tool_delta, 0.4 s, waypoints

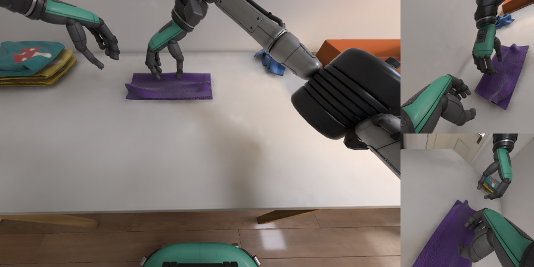R -98 243 401, -1 100 0, -100 -1 1, 44, tips 15 17 124, 21 76 125, 4 77 125, -13 77 122, -27 79 109. L -255 192 393, 5 100 6, -52 8 -85, 32, tips 15 -23 125, 21 -70 125, 4 -71 125, -12 -71 122, -28 -72 109. Base. Head 0 32. Camera 1086, 0 81 59, 100 0 0

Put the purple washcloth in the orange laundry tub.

R500500520500500499501t500500500i500500500m500500500r500500500l500500500 L500500500500500500499t500500500i500499500m500500500r500500500l500500500 B500500500
